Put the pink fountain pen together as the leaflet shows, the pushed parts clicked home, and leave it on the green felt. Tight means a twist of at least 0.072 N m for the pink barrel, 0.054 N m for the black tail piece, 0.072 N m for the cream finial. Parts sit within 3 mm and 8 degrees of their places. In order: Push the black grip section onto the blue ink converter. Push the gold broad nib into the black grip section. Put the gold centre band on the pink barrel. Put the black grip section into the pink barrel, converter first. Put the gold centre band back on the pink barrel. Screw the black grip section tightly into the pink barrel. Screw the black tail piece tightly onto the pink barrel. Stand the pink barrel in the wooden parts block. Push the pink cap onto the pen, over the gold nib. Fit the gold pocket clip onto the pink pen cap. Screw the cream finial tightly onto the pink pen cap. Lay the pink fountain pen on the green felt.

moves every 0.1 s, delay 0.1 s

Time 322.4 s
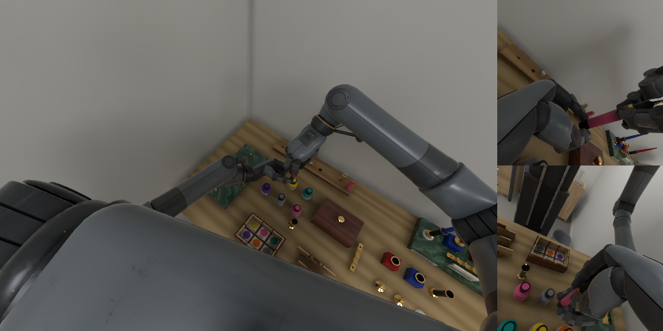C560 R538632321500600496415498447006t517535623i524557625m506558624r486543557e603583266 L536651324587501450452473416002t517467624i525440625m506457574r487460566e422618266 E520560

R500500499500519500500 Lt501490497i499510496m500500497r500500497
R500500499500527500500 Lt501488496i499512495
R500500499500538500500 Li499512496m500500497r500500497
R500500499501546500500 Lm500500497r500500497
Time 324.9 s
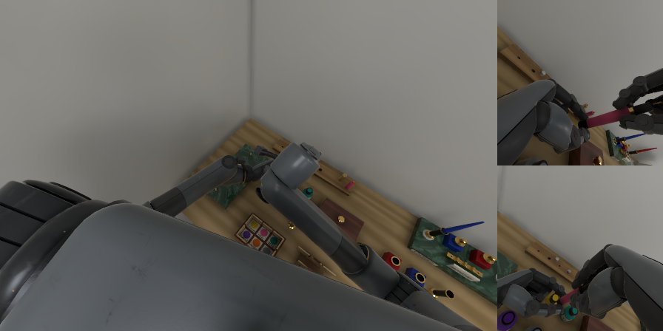C560 R537632322500600503563497578006t517535623i524557624m506558624r486543557e577618238 L537651324587501450452473417001t516465623i525440625m506455564r486457556e422618266 E520560

R500500499500490500500 Lt500503500i500498500
R500500500500481500500 Lt500506500i500495500m500500502r500501502
R501500500500466500500 Lt501506501m500501505r500501505
R501500499500453500500e548479485 Lt501505501i500496500m500502507r500501505
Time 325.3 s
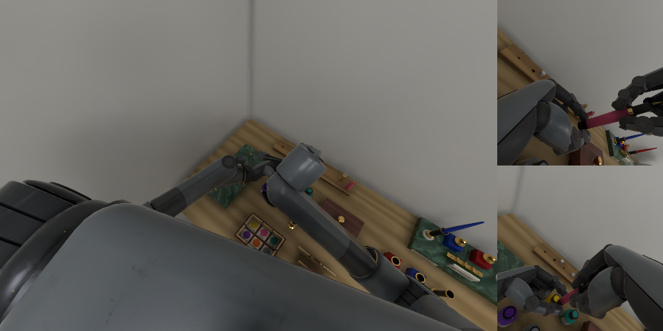C560 R537632321500600503550498587006t517535623i524557624m506558624r486543557e581617236 L537651324587501450452473417006t516468623i525437625m506455564r486458557e422618266 E520560

R502499499499448500500t500510497i500496499m500493497 Lm500501508r500501505
R502498499499447501500t500511497 Lr500501505
R501498500500447501500t500512496 Lt500501500m500500504r500501505
R500499501500447501500m500492496 Lm500500502
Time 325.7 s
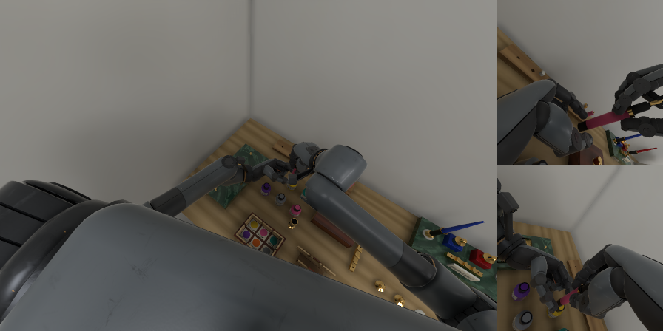C560 R537632321498600501477499597006t517535623i524557624m506558624r486543557e601606232 L536650324587501450452473416012t517473624i525434625m506456573r487459563e421618267 E520560

R501499501499447501500
R502498501499447501500i500495498
R501498502500446501500
R500498502499446501500e493484541
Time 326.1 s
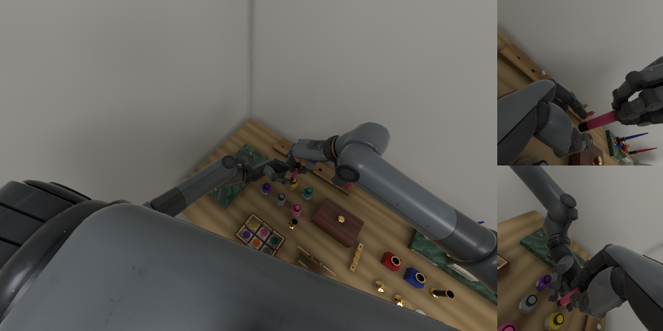C560 R538633321498600498414500552006t517535623i524557624m506558624r486543557e614589241 L536651324587501450452473416012t517474624i525434625m506456575r487460566e422618266 E520560

R499498501499447501500
R498498501499448501500
R498498500499455500500
R499499500499467500500
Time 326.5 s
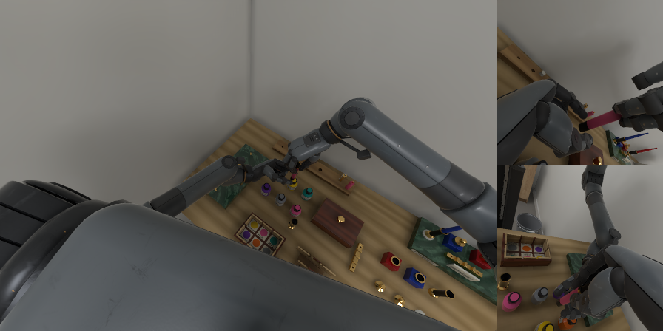C560 R538633321499600497403498475006t517535623i524557624m506558624r486543557e608583258 L537651324587501450452473416012t517474624i525434625m506456575r487460566e422618266 E520560

R500499500499481500500
hold
R500500499t500510497i500497500m500493497
Rt500508498i500498500m500494498
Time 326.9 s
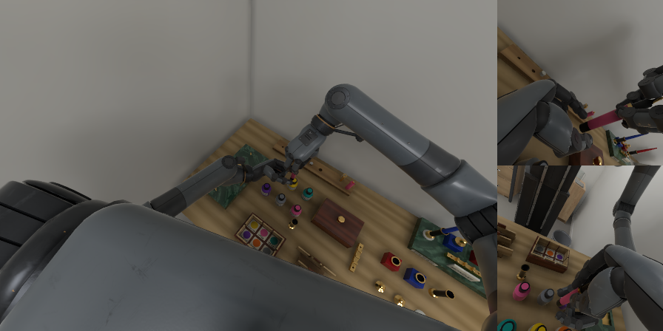C560 R538632321500600496416497446006t517535623i524557624m506558624r486543557e603582266 L537651324587501450452473416012t517474624i525434625m506456575r487460566e422618266 E520560

hold
Rm500494497
Lt500497500i499503500
R501500500 Lt500495500i499505500
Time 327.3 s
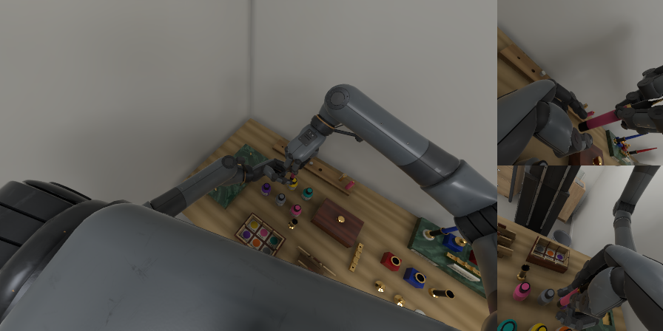C560 R538632321500600496416497446006t517535623i524557625m506558624r486543557e603582266 L537651324587501450452473416012t517474624i525434625m506456575r487460566e422618266 E520560

R502500499 Lt500495500i499505500
Lt500495500i499506500
Lt500495500i499506500
Lt500495500i499506500
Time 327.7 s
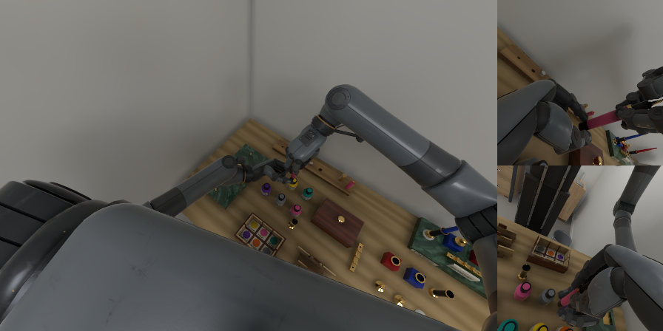C560 R538632321500600496416498446006t517535623i524557625m506558624r486543557e603582266 L536651324587501450452473416004t517469624i525439625m506456575r487460566e422618266 E520560

Lt501499499i500502499
Lt501494498i500506497m500500499r500500499
R500499500500501500500 Lt501489496i499511495m500500497r500500497
R500499500500505500500 Lt501487496i499513495
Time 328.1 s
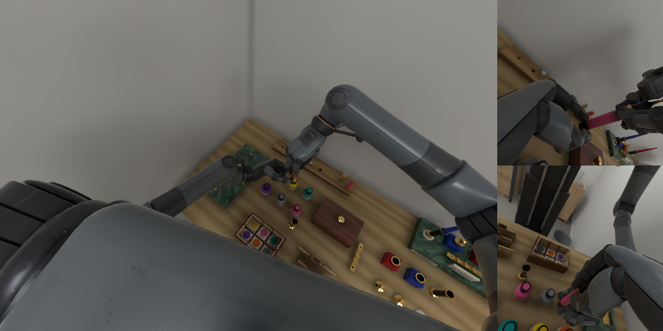C560 R538632321500600496416498446006t517535623i524557625m506558624r486543557e603582266 L537651324587501450452473416002t517467624i525441625m506456574r487460566e422618266 E520560

R500500500500510500500 Lm500500497r500500497
R500500499500518501500 Lm500500497r500500497
R500500499500528501500 Lm500500497r500500497
R501500499501538500500 Lm500500497r500500497
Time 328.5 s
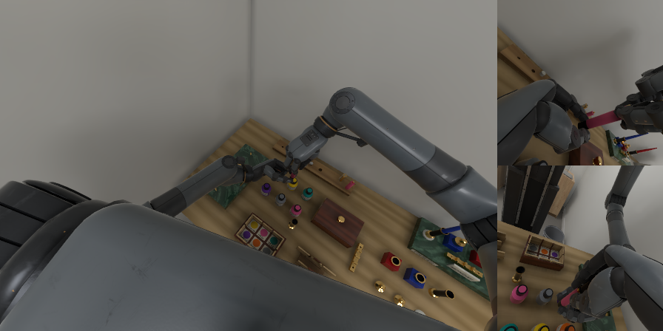C560 R538633321499600496408497460006t517535623i524557625m506558624r486543557e606583262 L537651324587501450452473417000t516466623i524442625m506456571r487460563e422618266 E520560

R501500499501546500500
R500500499501549500500t501510497i500496499m500493497 Lm500500497r500499497
R499500499501550501500t501511496i500496498m500492496
R499500499501550501500t501512496i500495498
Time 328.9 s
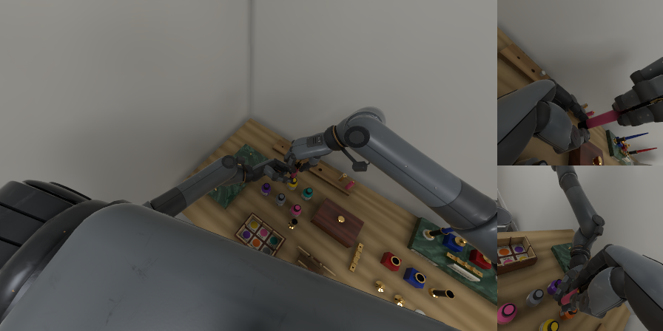C560 R538633321498600498403498524006t517535623i524557625m506558624r486543557e613585247 L536651324587501450452473417000t516465623i524442625m506456568r487460560e422618267 E520560

R498500499500550500500 Lt503489497m500500497r500499498
R498500500501550500500e479537474
R498501500501550500500
R498501500501551500500 Lm500499499r500499500
